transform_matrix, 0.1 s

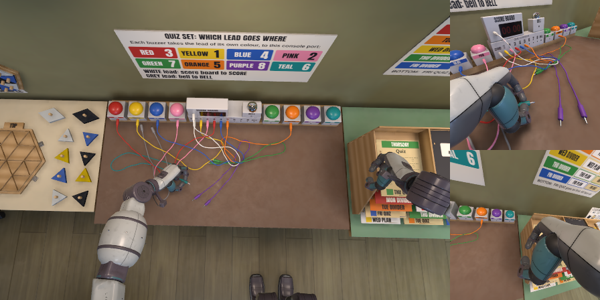R 661 -142 341, -18 24 -95, 84 -47 -27, 10, tips 24 37 133, 26 80 135, 9 54 92. L 668 515 12, -14 -41 -90, -95 32 0, 0, tips 24 -44 134, 28 -69 136, 9 -55 78. Base. Camera 544 338 1236, 22 0 -98, 2 -100 1
right matrix: 0.517 0.837 -0.180 0.661 0.849 -0.473 0.237 -0.142 0.113 -0.275 -0.955 0.341; gripper: 0.010; thumb: 0.024 0.037 0.133; index: 0.026 0.080 0.135; middle: 0.009 0.054 0.092
left matrix: -0.285 -0.948 -0.140 0.668 -0.857 0.317 -0.406 0.515 0.430 0.004 -0.903 0.012; gripper: 0.000; thumb: 0.024 -0.044 0.134; index: 0.028 -0.069 0.136; middle: 0.009 -0.055 0.078
base: 0.000 0.000 0.000

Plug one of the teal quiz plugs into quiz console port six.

right matrix: 0.517 0.837 -0.179 0.661 0.849 -0.473 0.237 -0.142 0.113 -0.274 -0.955 0.341; middle: 0.009 0.055 0.092
left matrix: -0.285 -0.948 -0.140 0.661 -0.856 0.317 -0.409 0.494 0.433 0.003 -0.902 0.021; thumb: 0.025 -0.050 0.131; index: 0.029 -0.064 0.133; middle: 0.009 -0.056 0.078
